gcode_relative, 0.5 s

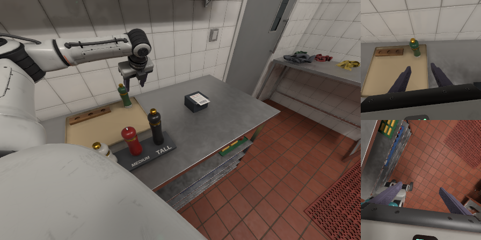R 396 -350 324, 0 0 -100, 0 -100 0, 128. L 461 567 209, 14 58 -81, 97 -24 -1, 68. Base. Head 36 43. Camera 137 49 504, 59 43 -68, 59 -81 0

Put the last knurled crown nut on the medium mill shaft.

T2 G91 G1 X10.1 Y112.8 Z-23.0 A4.2 B-1.2 C11.8 S67.7
